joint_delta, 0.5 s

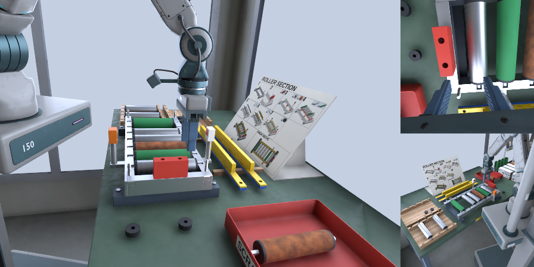R joints 12 32 17 112 -16 37 -7, 529 14 138, 1 0 -100, -38 92 0, 49. Torso joints 571. Base. Camera 601 -544 367, -7 94 -34, 99 11 9

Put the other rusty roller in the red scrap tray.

R373417499680505403651500 B500500500
